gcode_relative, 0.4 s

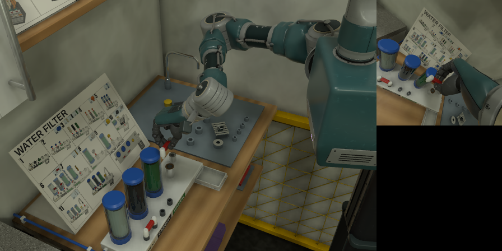R 447 -72 242, 10 -4 -99, 94 -33 10, 7, tips 15 37 124, 23 59 125, 6 59 125, -10 42 56, -22 42 51. Base. Camera 282 708 962, 10 -76 -64, -99 -12 -2

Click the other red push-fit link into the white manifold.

G91 G1 X1.8 Y41.7 Z-68.9 A0.4 B0.6 C0.0 S0.0
M100 (thumb) -1.8 -0.3 -0.8
M100 (ring) 0.1 1.2 -0.3
